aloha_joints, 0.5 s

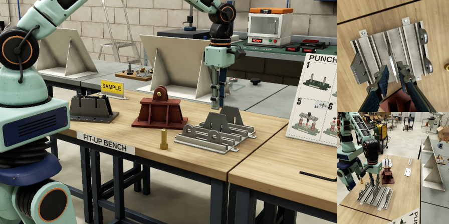R joints 37 44 1 77 -1 59 54, 503 -355 123, 0 0 -100, -100 0 0, 22. Torso joints 449. Base. Camera -620 -918 470, 79 53 -29, 56 -83 1
[0.651, 0.773, 0.013, 1.349, -0.014, 1.023, 0.939, 0.16, 0.449, 0.000, 0.000, 0.000]

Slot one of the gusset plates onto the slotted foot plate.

[0.643, 0.797, 0.009, 1.357, -0.016, 0.992, 0.944, 0.16, 0.449, 0.000, 0.000, 0.000]
